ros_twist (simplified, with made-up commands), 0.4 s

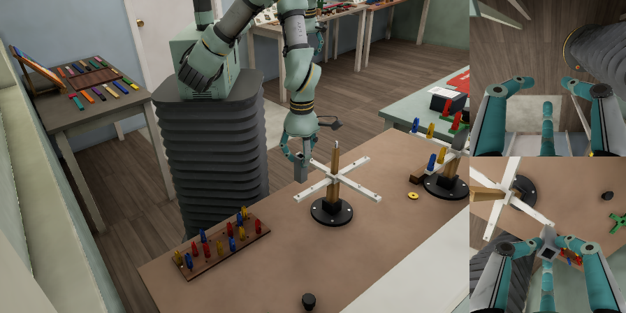R 364 -388 288, -1 0 -100, -65 -76 1, 26, tips 0 -19 145, 19 11 146, -19 11 146. L 371 299 364, 0 0 -100, -25 -97 0, 50, tips 0 33 146, 28 -17 146, -29 -17 147. Base. Camera 385 -1178 829, -21 81 -55, 98 19 -10

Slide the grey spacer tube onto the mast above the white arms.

right_twist: {linear: {x: 0.135, y: 0.141, z: 0.132}, angular: {x: 0.00, y: 0.01, z: -0.09}}
right_gripper: {position: 0.011}
right_thumb: {thumb_x: 0.000, thumb_y: 0.000, thumb_z: 0.000}
right_index: {index_x: 0.000, index_y: 0.000, index_z: 0.000}
right_middle: {middle_x: 0.000, middle_y: 0.003, middle_z: 0.000}
left_twist: {linear: {x: 0.000, y: 0.001, z: 0.000}, angular: {x: -0.01, y: 0.00, z: 0.00}}
left_gripper: {position: 0.050}
left_thumb: {thumb_x: 0.000, thumb_y: 0.000, thumb_z: 0.000}
left_index: {index_x: 0.000, index_y: 0.000, index_z: 0.000}
left_middle: {middle_x: 0.000, middle_y: 0.000, middle_z: 0.000}
cmd_vel: {linear: {x: 0.000, y: 0.000}, angular: {z: 0.000}}
